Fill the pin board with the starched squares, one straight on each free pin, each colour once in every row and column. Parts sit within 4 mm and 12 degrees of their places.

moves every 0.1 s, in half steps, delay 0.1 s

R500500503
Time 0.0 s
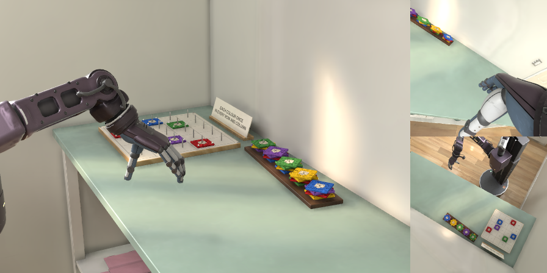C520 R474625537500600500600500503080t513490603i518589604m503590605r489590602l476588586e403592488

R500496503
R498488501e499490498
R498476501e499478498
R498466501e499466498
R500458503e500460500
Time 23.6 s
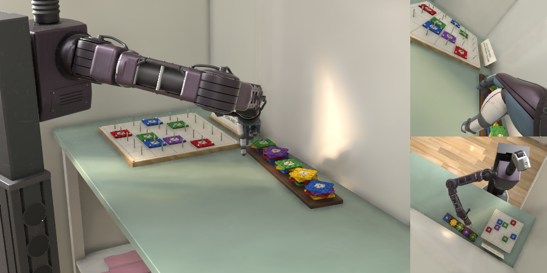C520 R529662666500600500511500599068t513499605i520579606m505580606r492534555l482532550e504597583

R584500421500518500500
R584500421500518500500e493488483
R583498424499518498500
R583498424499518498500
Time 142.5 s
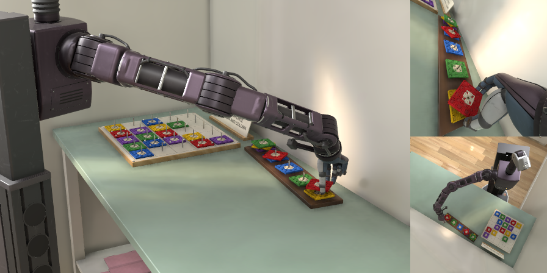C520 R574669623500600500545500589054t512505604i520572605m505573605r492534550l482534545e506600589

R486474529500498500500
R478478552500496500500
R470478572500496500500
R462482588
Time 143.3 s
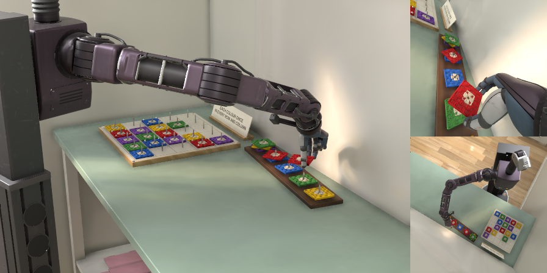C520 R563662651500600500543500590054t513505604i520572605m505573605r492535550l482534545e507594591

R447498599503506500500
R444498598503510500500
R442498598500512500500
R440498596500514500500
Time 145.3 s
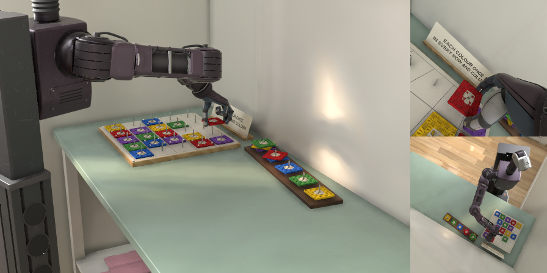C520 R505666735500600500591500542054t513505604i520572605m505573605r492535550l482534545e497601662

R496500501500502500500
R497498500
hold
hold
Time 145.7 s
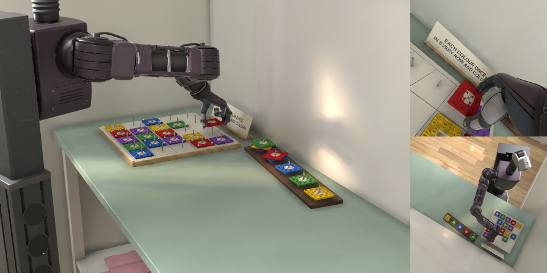C520 R505667736500600500591500541054t513505604i520572605m505573605r492535550l482534545e496601662

hold
hold
R499500498
hold
R499500498
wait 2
R499500498504498502500
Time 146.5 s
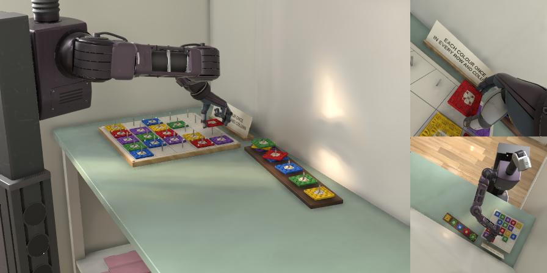C520 R505667735500600500591500541054t513505604i520572605m505573605r492535550l482534545e496601662

R498500497507496503500
R498504497
R498506497503500500500
R497508500
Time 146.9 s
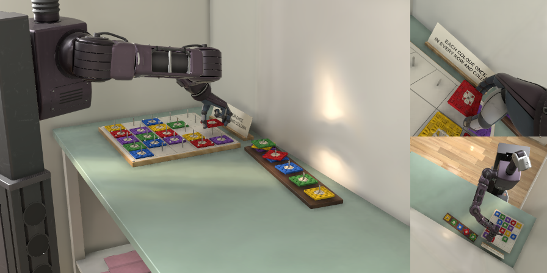C520 R505668735499600503591500542054t513505604i520572605m505573605r492535550l482534545e498602660

R497510500
R497510500
R497508500
hold
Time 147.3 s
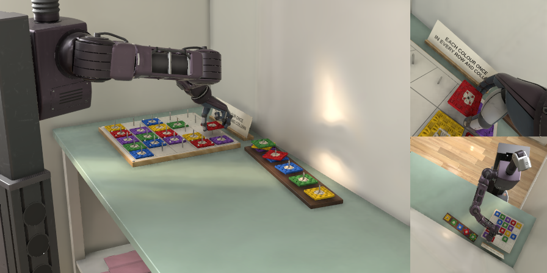C520 R505670735498600504591500542054t513505604i520572605m505573605r492535550l482534545e497603660

hold
hold
R497508500
R498514501
R498514501
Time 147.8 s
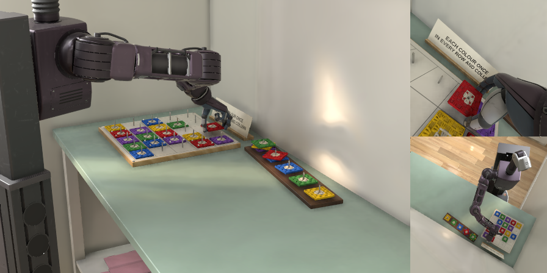C520 R505672735498600504591500542054t513505604i520572605m505573605r492535550l482534545e497604660

R497508500
hold
hold
hold
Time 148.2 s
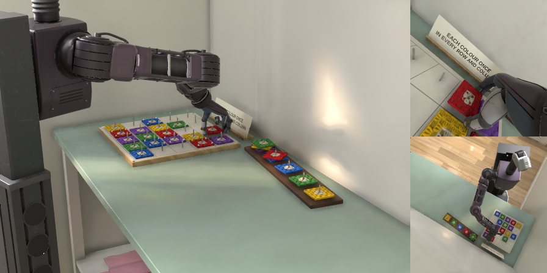C520 R505673735498600504591500542054t513505604i520572605m505573605r492535550l482534545e496605660

Rt499505500i499497500m500498500
R498496501t500502500i500499500m500499500
R497492500t500499500i500501500m500501500
R497488500t500497500i500503500m500503500
R497484500t500495500i500505500m500505500
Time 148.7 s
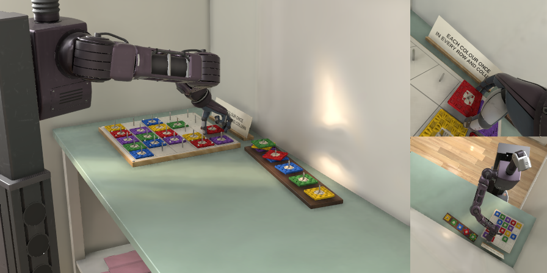C520 R505672735498600504591500542057t512504604i520574605m505574605r492535550l482534545e497604660

R497478500t500494500i500507500m500506500r500500502l500500501
R497470500t500496500i500505500r500499504e506478498
R500466497l501498503e510474493
R510470483r500500504e518478480
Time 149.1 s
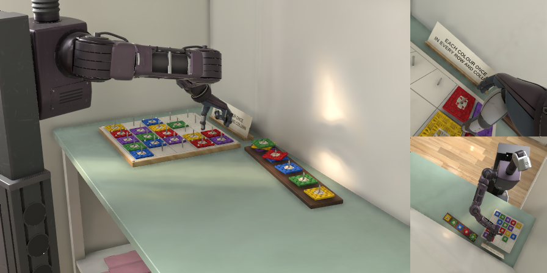C520 R505667735499600504591500542069t512498604i520580605m505580605r492534553l482534546e498601660

R519478465r500500502l500499503e526480464
R534482444l500500502
R547484428498502501500r500500501
R555490415497502500500l500500501
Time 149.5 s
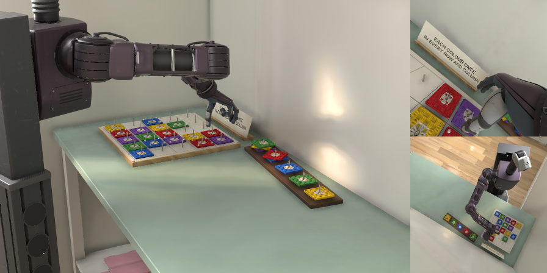C520 R512663724498600504591500542069t512498604i520580605m505580605r492534555l482533549e505597649

R557494408l500500501
R557498408e529486409
R557498408e522484413
R559498407497502500500
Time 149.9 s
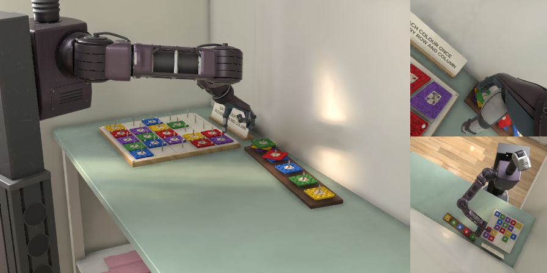C520 R525662705499600503591500541069t512498604i520580605m505580605r492534556l482533550e511594630

R558500405
R558500405
R559500407e499488415
R557498408499502498500
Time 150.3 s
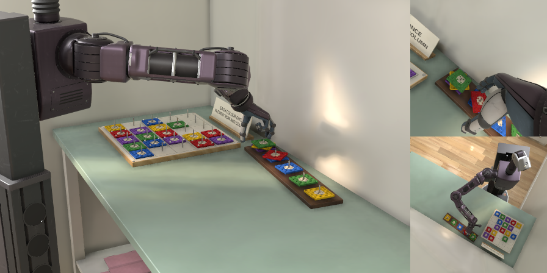C520 R537662685499600502591500541069t512498604i520580605m505580605r492534556l482533550e512593611

R559498407
R559500407497502500500
R561498406
R559500407
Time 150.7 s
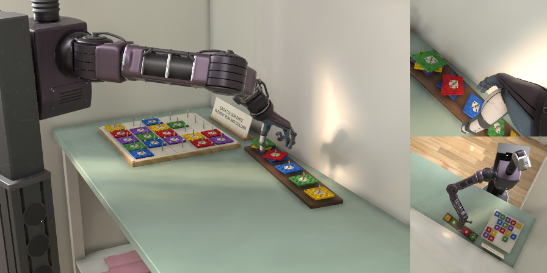C520 R550662665499600501592501540069t512498604i520580605m505580605r492534556l482533550e509592596

R559504410499502498500
R553508419e487496465
R545510429e490494473
R532512445
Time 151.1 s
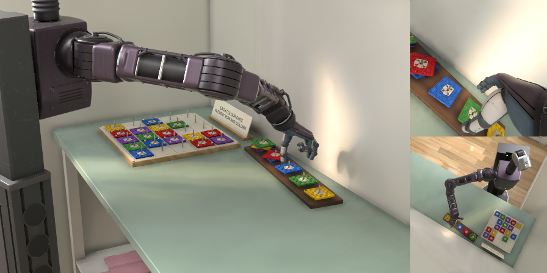C520 R561664647499600501592500539069t512498604i520580605m505580605r492534556l482533550e506591587

R524512461
R514510478
R505508489
R500504497499500498500
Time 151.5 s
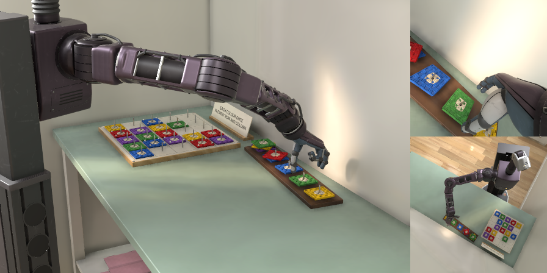C520 R565666641500600501592500539069t512498604i520580605m505580605r492534556l482533550e505591586

hold
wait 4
R497498502
hold
R497498502
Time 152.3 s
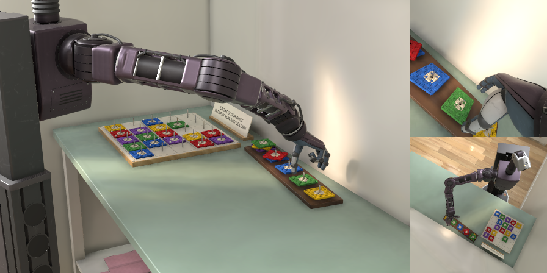C520 R565667641500600500592500539069t512498604i520580605m505580605r492534556l482533550e505591586

hold
hold
R497516500
R499532498
R499538498
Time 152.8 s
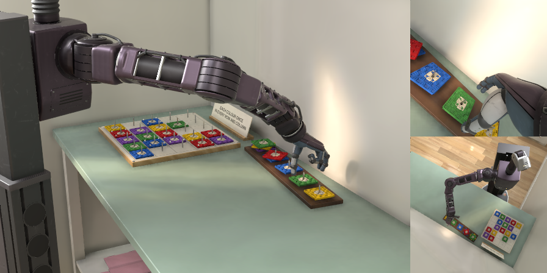C520 R565670641500600500592500539069t512498604i520580605m505580605r492534556l482533550e506593587

R500536500
R498526501
R497514500
hold
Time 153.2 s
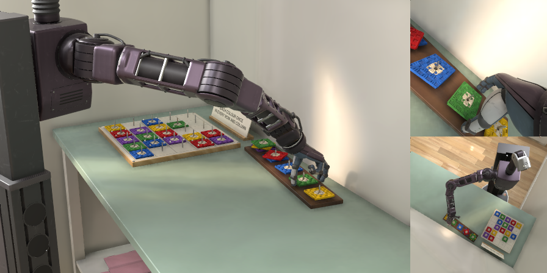C520 R565676641500600500592500539069t512498604i520580605m505580605r492534556l482533550e506595589

hold
R498498501
hold
Rt500505500i500494500m500495500
hold
Rt500505500m500495500
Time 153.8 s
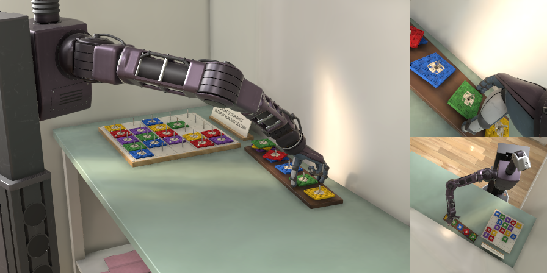C520 R565676641500600500592500539062t512502604i520576605m505576605r492534556l482533550e506595589

Rt500505500i500495500m500495500
Rt500505500i500494500m500495500
Rt500505500m500495500
Rt500503500i500499500m500499500
Rt501508500i500498500m500498499r500500498l500500499
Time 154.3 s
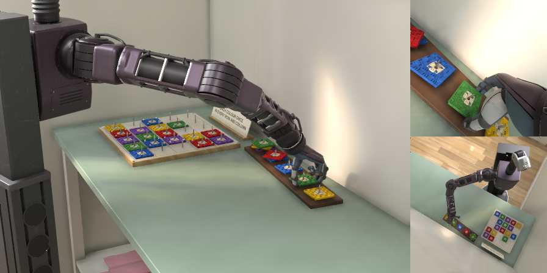C520 R565676641500600500592500539055t512504604i520572605m505572606r492534556l482533550e506595589

Rl501500498
Ri500496500m500497499r500500497
Rt500507500l501500498
hold
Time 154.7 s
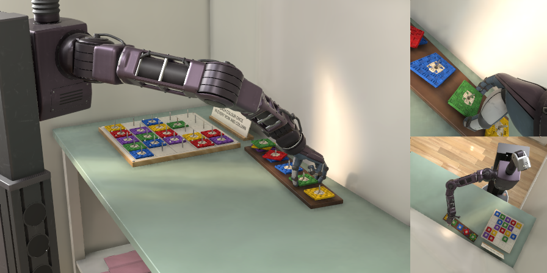C520 R565676641500600500592500539054t513505604i520572605m505573605r492534553l483533547e506595589

Rm500497500r500500498l500500498
hold
R498492501
R498486501r500501498l500501499
R496478501
R496474501
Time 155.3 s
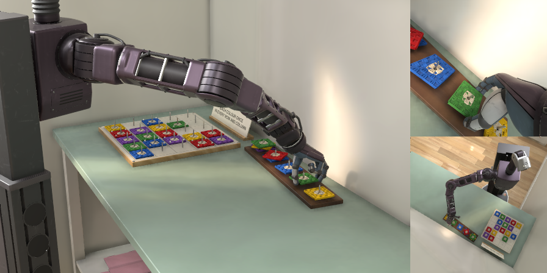C520 R565674641500600500592500539054t513505604i520572605m505573605r492534550l482533546e506594588

R498466501
R497462502
R485466510500494500500
R472470522500486500500
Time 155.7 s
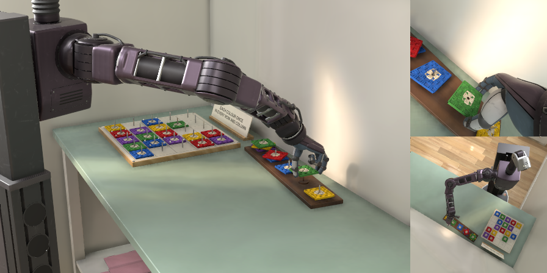C520 R565667641500600500592500539054t513505604i520572605m505573605r492535550l482534545e505592585

R458474537500476500500
R446476545500470500500
R438484554500466500500e502492503
R431492558500462500500e505492511
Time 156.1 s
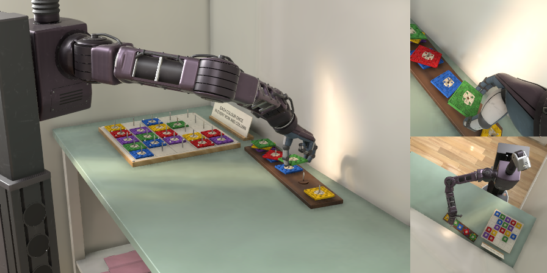C520 R556662649500600500584500555054t513505604i520572605m505573605r492535550l482534545e504590584

R428498561500460500500
R430502557498462501500
R431500558501462502500
R429500560501460502500
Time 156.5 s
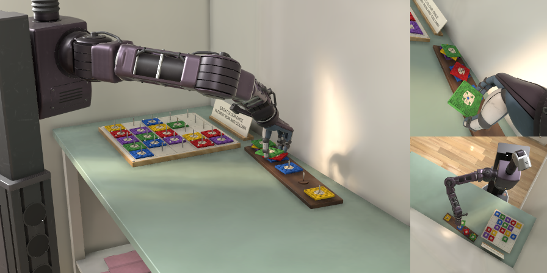C520 R542662662500600500565500576054t513505604i520572605m505573605r492535550l482534545e506590587

R429500560500462500500
R429498560500462500500e514496537
R429498560500462500500e514490541
R429498560500462500500e513496542
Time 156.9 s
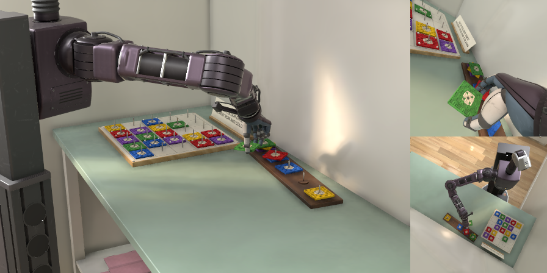C520 R527662674500600500542500591054t513505604i520572605m505573605r492535550l482534545e509589594

R431500558500462500500e513496550
R431500558501462502500e511496551
R431498558501462502500
R428500558500462500500
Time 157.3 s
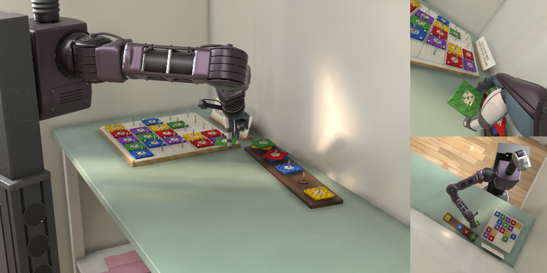C520 R513662687500600500515500599054t513505604i520572605m505573605r492535550l482534545e511589605

R429500560500462500500
R429500560500460500500
R431502558500460500500
R432504556500462500500
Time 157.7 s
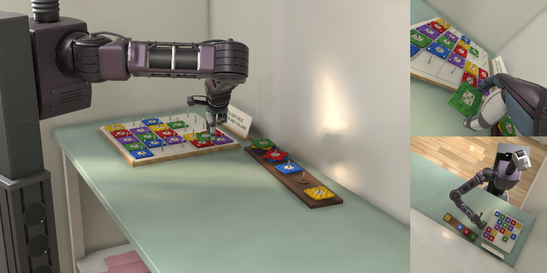C520 R499662699500600500487500599054t513505604i520572605m505573605r492535550l482534545e512588620

R435508553501466502500e493498573
R445510546501472502500
R458514534500478500500
R469514522500484500500
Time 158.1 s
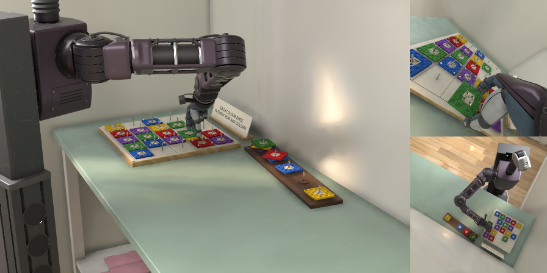C520 R487664710500600500464500593054t513505604i520572605m505573605r492535550l482534545e511589633

R482512513500490500500
R490510507
R495504503
R496500501502500499500
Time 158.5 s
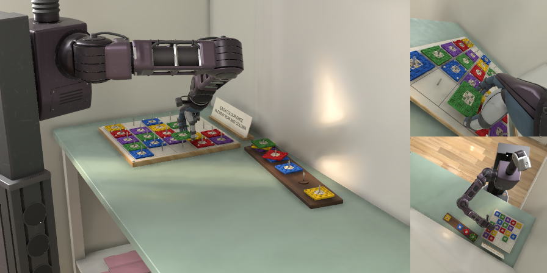C520 R484667712500600500458500591054t513505604i520572605m505573605r492535550l482534545e510591636

hold
hold
hold
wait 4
R500502500495500506500
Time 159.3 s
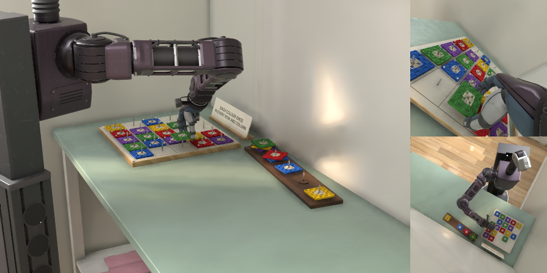C520 R484667712500600500458500591054t513505604i520572605m505573605r492535550l482534545e510591636

R501504502491500511500
R500504503494500509500
R497506502
R497508500
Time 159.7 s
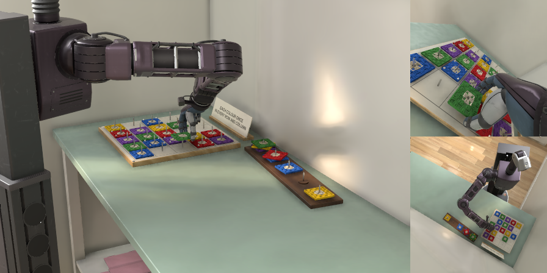C520 R485668713494600496458501591054t513505604i520572605m505573605r492535550l482534545e510594636

R496510498
R497510500
R497508500
R498504501
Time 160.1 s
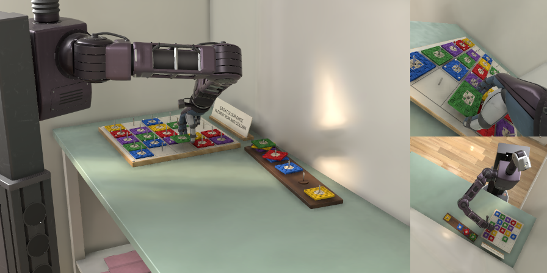C520 R484670712494600496458501591054t513505604i520572605m505573605r492535550l482534545e509595637

hold
Rt501507500i499496500m500497500
hold
R497500500
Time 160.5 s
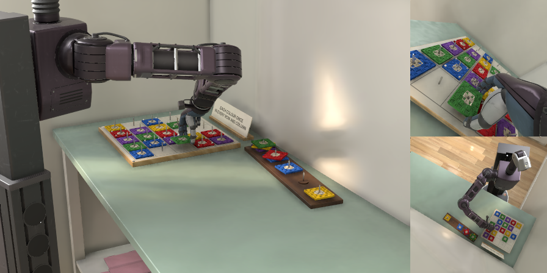C520 R484670712494600496458501591054t513505604i520572605m505573605r492535550l482534545e509595637

R497506500
R497512500
R497512500e498504504
R497508500e498504504
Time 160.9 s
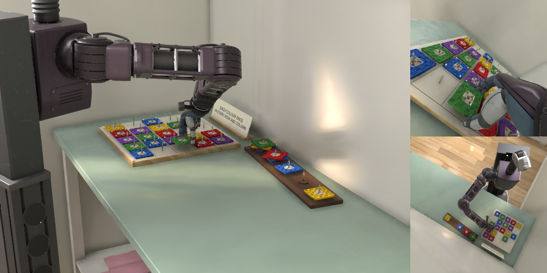C520 R484672712494600496458501591054t513505604i520572605m505573605r492535550l482534545e509596637

R497504500e500500503
hold
hold
hold
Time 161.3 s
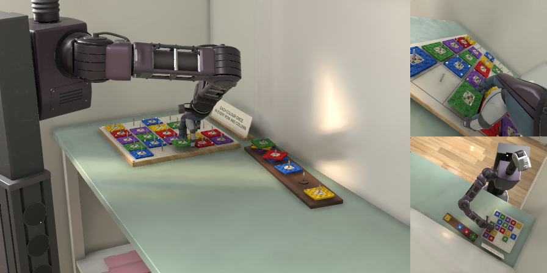C520 R484673712494600496458501591054t513505604i520572605m505573605r492535550l482534545e509596637

R497498500t500505500i500497500m500498500
R498496501t500502500i500499500m500499500
R498492501t500499500i500501500m500501500
R497490500t500497500i500503500m500503500
R497484500t500495500i500505500m500505500
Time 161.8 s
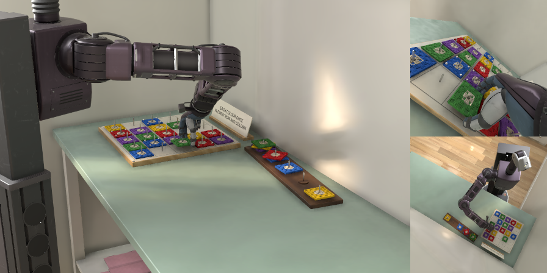C520 R484672713494600496458501591057t513504604i520573605m505573605r492535550l482534545e509596637

R497478500t500494500i500507500m500507500r500500502l500500501
R497470500t500496500i500505500m500505500r500500503l500499502
R500466497l500498503
R511472488500506500500r499500503
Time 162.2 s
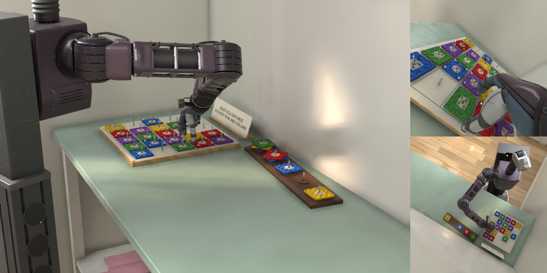C520 R484667712494600496458501591069t513498604i520580605m506580605r492534552l482533547e510592636

R525478473500514500500l500500501
R543484453500524500500l500500501
R555484439502532499500r500500501e512468430
R564490431502536499500l500500501
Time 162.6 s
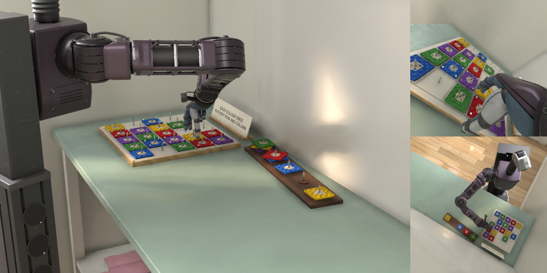C520 R491663705494600497470501595069t513498604i520580605m506580605r491534554l482532549e512587625

R569494427499538498500r500500501
R571500423499540498500
R571500423499542498500r500499501
R572500425500540497500l501500501
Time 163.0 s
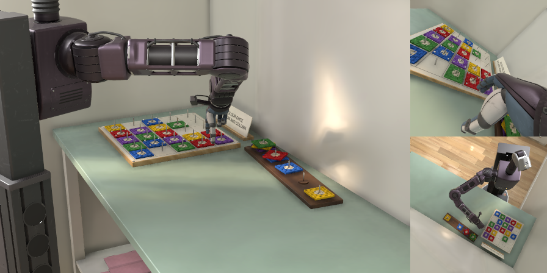C520 R506662690495600500498500600069t513498604i520580605m506580605r491534555l482532549e511586607

R573498424500540497500
R570500426499540498500
R570500426499540498500
R570500426498540497500
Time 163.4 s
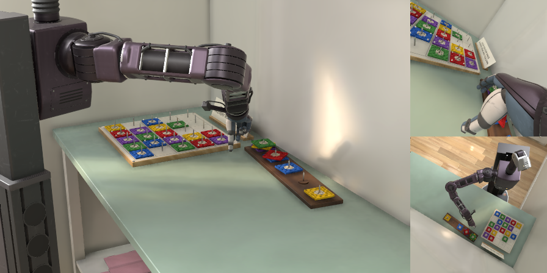C520 R521662673496600501527500596069t513498604i520580605m506580605r492533556l482532550e507588591

R572498425498540497500
R573498424499540498500
R572500425499540498500
R572500425499540498500
